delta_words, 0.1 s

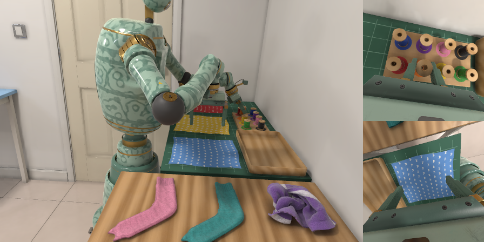R 114 358 932, 1 100 0, -100 1 4, 110. L 368 455 1383, 58 82 -5, -10 0 -100, 33. Base. Camera 521, 1 36 93, 100 -4 0

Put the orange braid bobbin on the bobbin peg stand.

L left 1 down 6 tipaway 0 close 3 B500500500
